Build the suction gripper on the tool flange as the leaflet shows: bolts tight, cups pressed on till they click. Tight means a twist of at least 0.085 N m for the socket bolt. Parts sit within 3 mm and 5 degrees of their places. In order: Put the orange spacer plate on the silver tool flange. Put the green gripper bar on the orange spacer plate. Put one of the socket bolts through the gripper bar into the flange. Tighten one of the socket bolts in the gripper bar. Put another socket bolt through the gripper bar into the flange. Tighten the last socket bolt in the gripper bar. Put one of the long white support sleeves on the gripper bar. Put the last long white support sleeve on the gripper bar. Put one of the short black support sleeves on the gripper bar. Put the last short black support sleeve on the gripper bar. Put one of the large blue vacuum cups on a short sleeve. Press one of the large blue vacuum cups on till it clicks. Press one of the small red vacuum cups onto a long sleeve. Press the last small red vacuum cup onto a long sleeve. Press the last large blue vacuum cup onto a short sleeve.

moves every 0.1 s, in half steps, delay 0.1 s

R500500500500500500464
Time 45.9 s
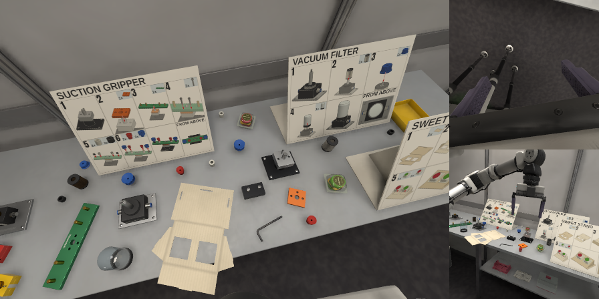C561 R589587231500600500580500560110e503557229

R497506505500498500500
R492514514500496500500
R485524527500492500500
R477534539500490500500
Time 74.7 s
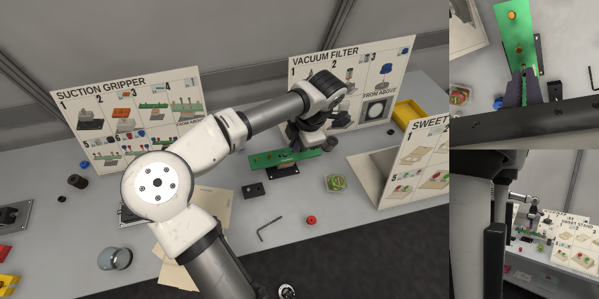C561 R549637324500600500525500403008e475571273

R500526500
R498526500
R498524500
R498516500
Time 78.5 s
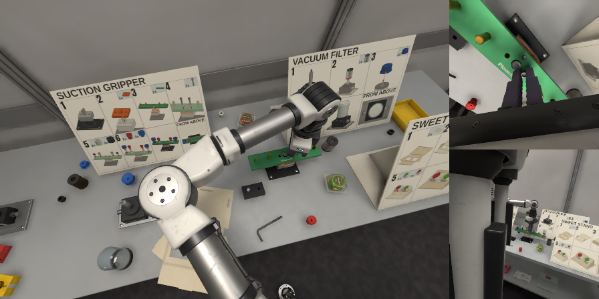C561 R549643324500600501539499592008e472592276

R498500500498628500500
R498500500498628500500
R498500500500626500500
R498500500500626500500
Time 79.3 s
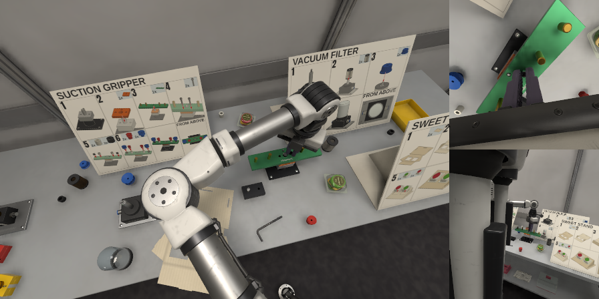C561 R549643324500600500582500442008e472595276

R500500500500516500500
hold
hold
hold
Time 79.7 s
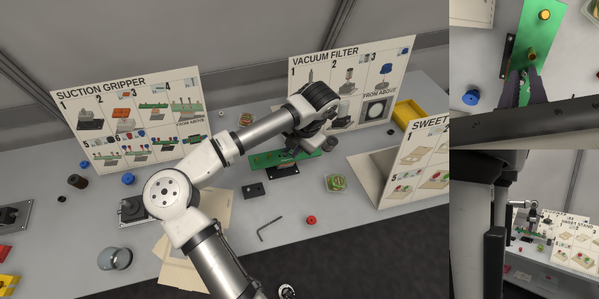C561 R549643324500600500566500425016e473596277

R500500500500472500500
R500500500500426502500
R500500500500388502500e500494500
R500500500502376500500
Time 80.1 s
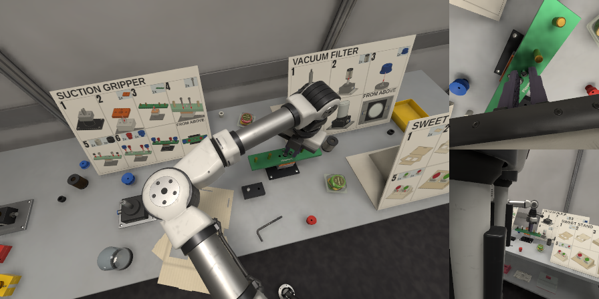C561 R549643324499600500592501460016e473594277

R500500500502374500500
R500500500500374500500
R500500500500372500500e500494500
R500500500500372500500
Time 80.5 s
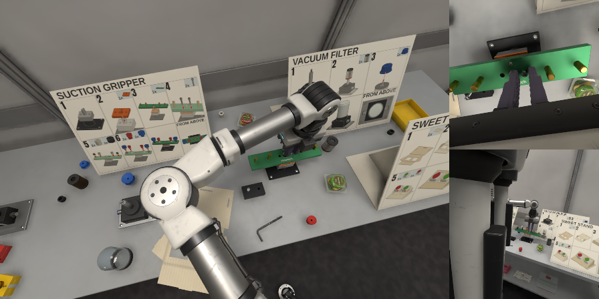C561 R549643324500600500593500536016e473593276

R500500500502374500500
R500500500502374500500
R500500500500374500500
R500500500500372500500
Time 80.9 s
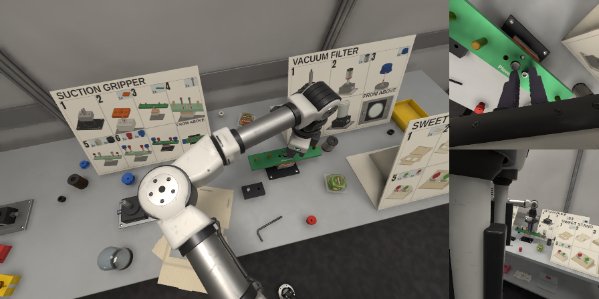C561 R549643324500600500519500598016e472590276

R500500500500372500500e500494500
R500498500502374500500
R500500500502374500500
R500500500500374500500
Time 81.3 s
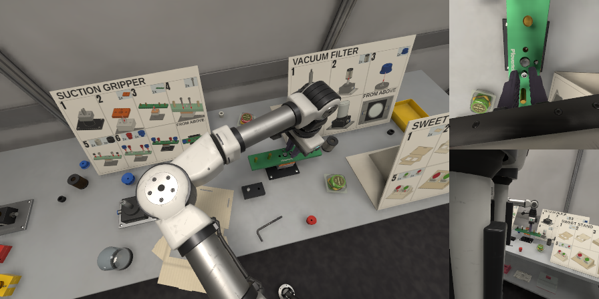C561 R549643324500600500444499583016e472589276

R500500500500374500500
R500500500500374500500
R500500500502372500500
R500500500502372500500
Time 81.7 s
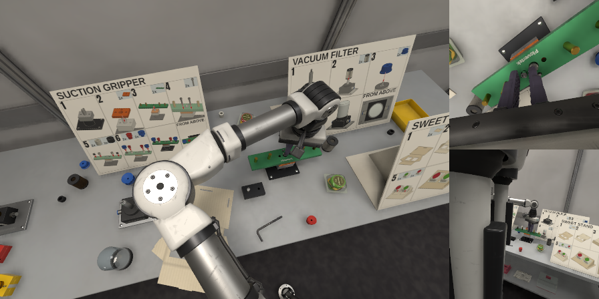C561 R549643324500600500400500508016e473585275

R500500500500374500500
R500500500500374500500
R500500500500374500500e504484497
R500500500500374500500
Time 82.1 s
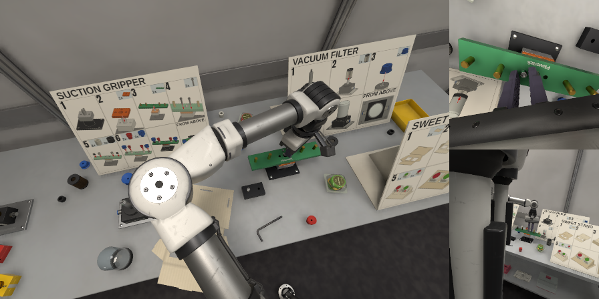C561 R549643324500600501432500427016e473580275

R500500500500374500500
R500500500500372500500
R502500500500400500493
R500498500500448500500
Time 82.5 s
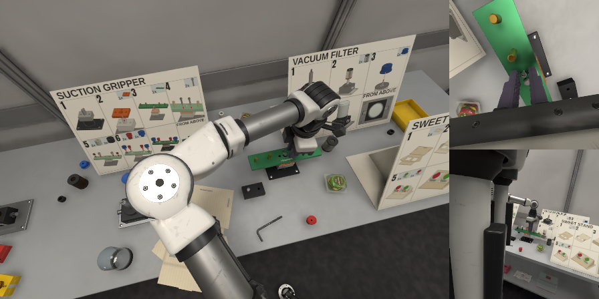C561 R549643324500600500520500402016e474575274

hold
hold
R500500500500500500500
hold
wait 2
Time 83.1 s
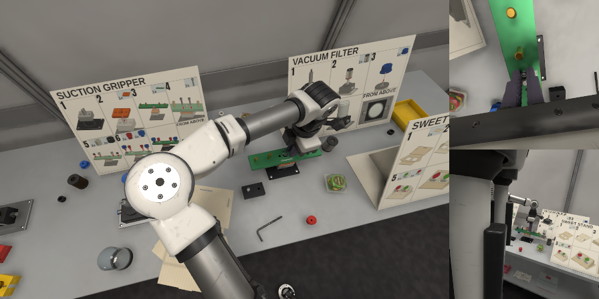C561 R549643324500600500527500404009e474574273

R500500500500550500500
R500500500500600500500
R500500500500624500500e493532505
R500500500500626500500
